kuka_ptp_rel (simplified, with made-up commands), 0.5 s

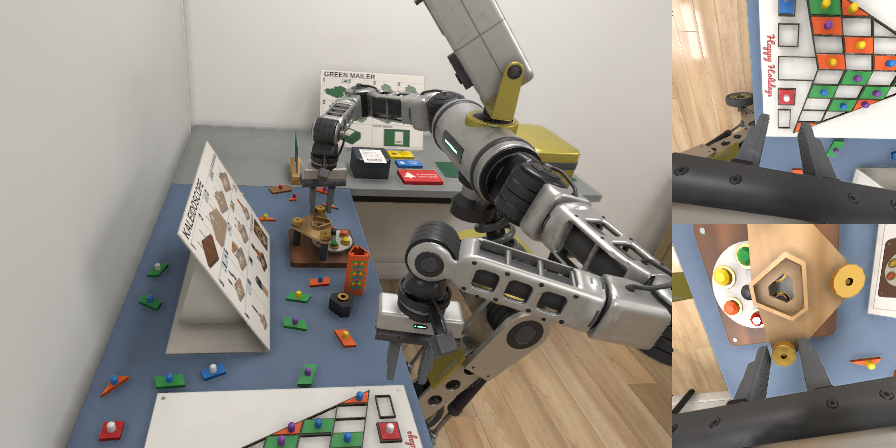R joints 73 58 -82 126 -101 90 152, 345 -203 87, 0 0 -100, 99 11 0, 32. L joints 106 102 -101 126 -90 96 -77, 280 416 152, 0 0 -100, 98 -21 0, 35. Torso joints 372. Base. Camera 489 899 675, -15 -86 -49, -99 12 9

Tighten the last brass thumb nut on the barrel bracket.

R: PTP_REL {A1 0.53, A2 0.09, A3 -0.59, A4 -0.08, A5 0.02, A6 -0.38, A7 -32.13}
